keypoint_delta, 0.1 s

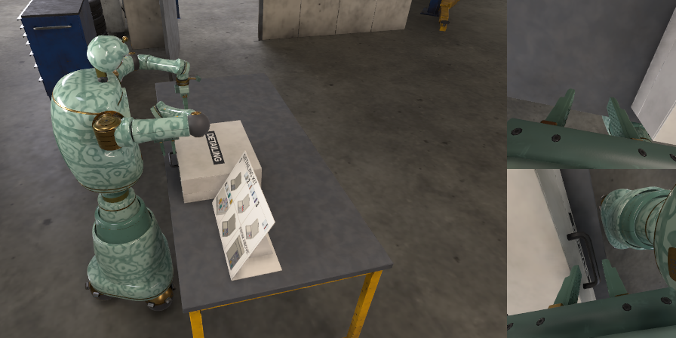R -374 1014 1426, 3 100 0, -97 3 -25, 35. L -353 985 1828, 0 100 1, 25 0 -97, 53. Base. Camera 1160, 1 61 79, 100 -1 0

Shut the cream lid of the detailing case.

R513461487510500503488501498 L500500500 B500500500
